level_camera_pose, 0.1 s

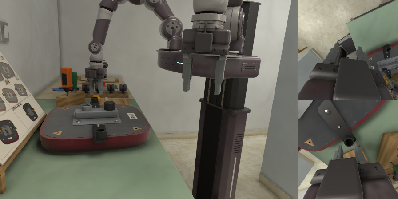R -261 236 1111, -1 100 0, -99 -1 16, 37. L 122 83 492, 0 100 0, -93 0 37, 58. Base. Camera 1156, 1 23 97, 100 -4 0
R435559528499600500401499516037 L530521373500600500407500537058 B500500500

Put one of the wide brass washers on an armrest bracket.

R433562540499600500410499543037 L530521373500600499407500537058
